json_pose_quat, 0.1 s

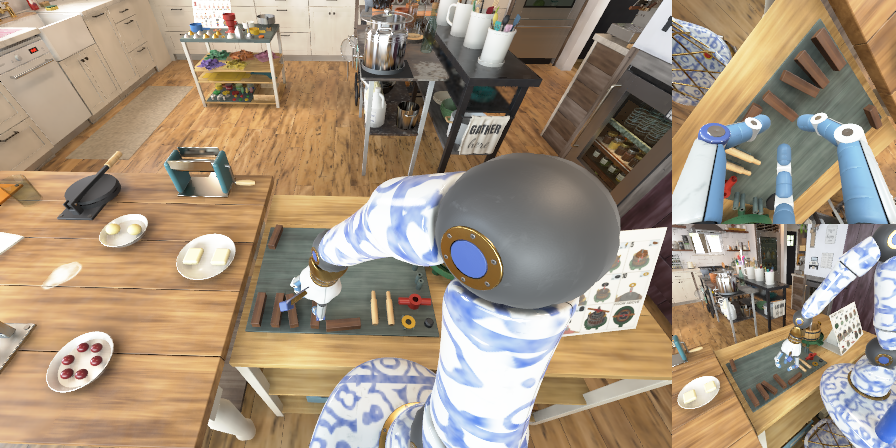R 354 212 167, 16 20 -97, 96 20 20, 37, tips 0 -26 146, 23 13 147, -23 13 147. Base. Camera 19 153 796, 68 1 -74, 2 -100 0
{"arm": {"position": [0.354, 0.212, 0.167], "rotation": [0.001, 0.620, 0.774, 0.129], "gripper": 0.037, "thumb": [0.000, -0.026, 0.146], "index": [0.023, 0.013, 0.147], "middle": [-0.023, 0.013, 0.147]}, "base": [0.000, 0.000, 0.000]}

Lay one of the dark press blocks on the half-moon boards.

{"arm": {"position": [0.356, 0.264, 0.144], "rotation": [-0.013, 0.603, 0.785, 0.142], "thumb": [0.000, -0.026, 0.147]}}
